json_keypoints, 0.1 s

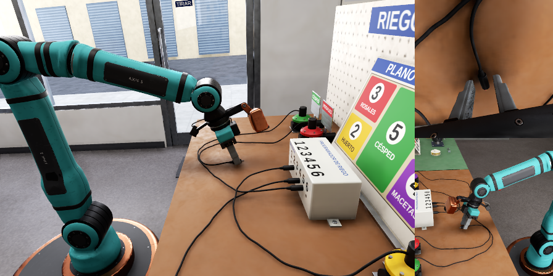R 603 -21 22, 34 3 -94, -7 100 0, 30. Camera 531 -771 425, -1 92 -40, 100 -2 -8
{"arm": {"points": [563.1, -24.4, 135.0, 605.1, -46.5, 21.9, 601.6, 3.7, 22.0]}}

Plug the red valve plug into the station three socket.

{"arm": {"points": [562.8, -24.2, 129.9, 605.1, -46.2, 16.9, 601.5, 4.0, 17.0]}}
